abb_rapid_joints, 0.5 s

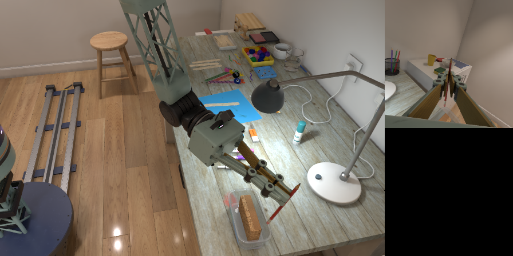R joints 18 61 105 -138 69 -17, 930 -503 204, 54 -82 -18, -81 -57 13, 5. Torso joints 150. Camera 657 -858 766, 14 73 -67, 98 -19 0
MoveAbsJ [17.6,60.6,104.7,-138.5,68.6,-17.2], vmax, fine, tool0;
g_MoveTo 5.1;
Set_torso [149.6];

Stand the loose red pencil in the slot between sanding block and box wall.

MoveAbsJ [17.6,63.0,104.1,-139.0,69.8,-16.0], vmax, fine, tool0;
g_MoveTo 0.0;
